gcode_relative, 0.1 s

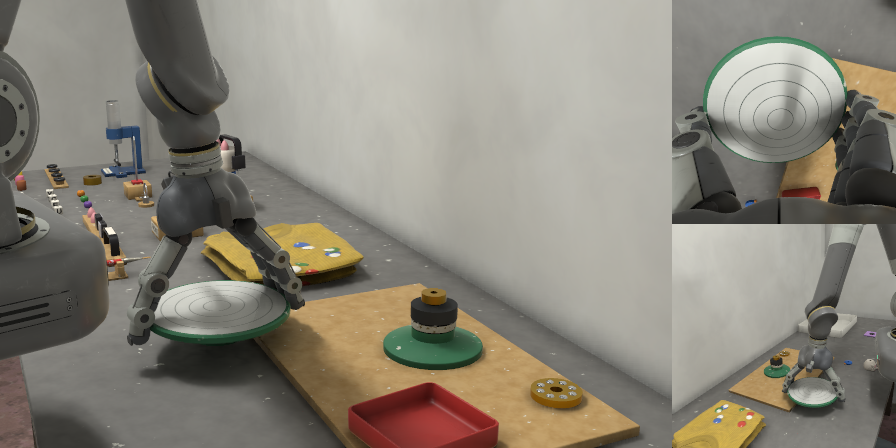R 375 115 58, 12 -1 -99, 99 -10 12, 152, tips 0 -106 167, 30 87 178, 0 92 177, -30 87 179. Camera -114 -771 453, 58 77 -28, 80 -60 -1

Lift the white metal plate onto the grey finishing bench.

G91 G1 X-2.0 Y0.2 Z-3.3
